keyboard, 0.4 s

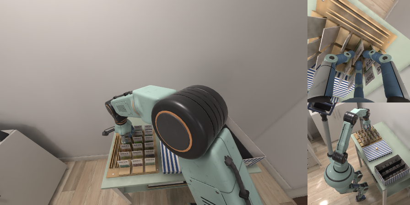R -162 550 337, 0 100 0, -7 0 100, 23, tips 0 -20 147, 17 10 146, -17 10 147. Base. Camera 622, 0 64 77, 100 0 0

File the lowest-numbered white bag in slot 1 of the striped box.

> a1 r2 s1 x12 thumb 0 7 0 index -4 -3 0 middle 6 -3 0
